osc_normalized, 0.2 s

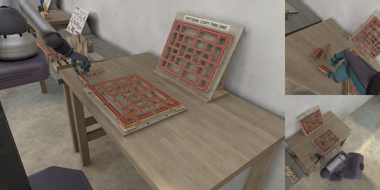R 364 212 874, 5 0 -100, 100 1 5, 22, tips 15 28 124, 24 65 126, 6 66 125, -10 40 66, -22 39 60. Base. Camera -8 -886 1377, 51 70 -50, 82 -57 3

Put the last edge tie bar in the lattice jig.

[0.000, 0.001, -0.003, 0.000, 0.000, 0.000, 0.54, 0.000, 0.000, 0.000, 0.000, 0.000, 0.000, 0.000, 0.000, 0.000, 0.000, 0.000, 0.000, 0.000, 0.000, 0.000, 0.000, 0.000, 0.000]
